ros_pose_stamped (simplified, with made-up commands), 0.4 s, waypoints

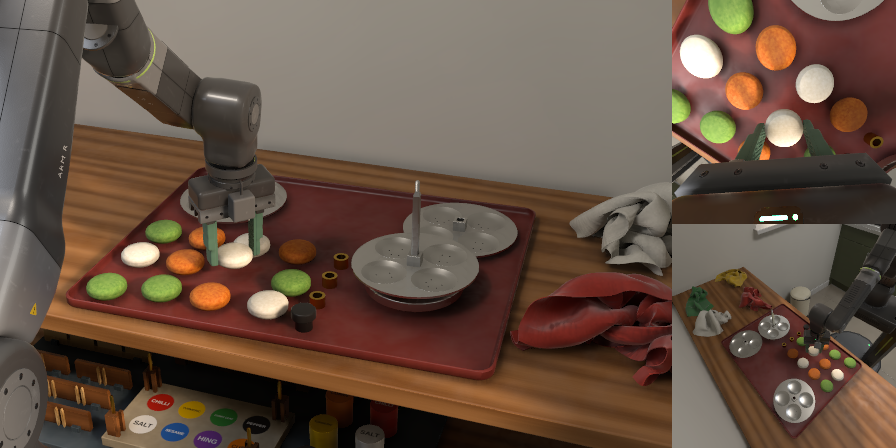R 111 568 50, -7 8 -99, 77 64 0, 53. Base. Camera 502 -521 702, -19 86 -47, 98 21 -1
pose: {position: {x: 0.1109, y: 0.5683, z: 0.0499}, orientation: {x: -0.424, y: -0.904, z: -0.023, w: 0.048}}
gripper: {position: 0.0532}
base: {forward: 0.0000, left: 0.0000, turn_left: 0.000}

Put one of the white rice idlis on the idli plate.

pose: {position: {x: 0.2448, y: 0.5450, z: 0.0903}, orientation: {x: -0.454, y: -0.884, z: -0.051, w: 0.101}}
gripper: {position: 0.0520}
base: {forward: -0.0002, left: -0.0001, turn_left: 0.000}
